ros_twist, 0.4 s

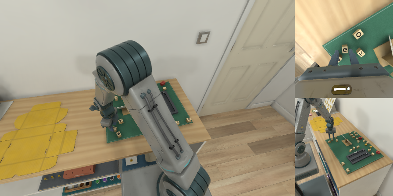R 428 253 62, 1 0 -100, 92 -38 1, 32. Base. Camera 2 134 719, 68 -14 -72, -20 -98 0

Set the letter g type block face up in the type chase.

twist: {linear: {x: 0.003, y: 0.001, z: -0.003}, angular: {x: 0.00, y: 0.00, z: -0.04}}
gripper: {position: 0.032}
cmd_vel: {linear: {x: 0.000, y: 0.000}, angular: {z: 0.000}}
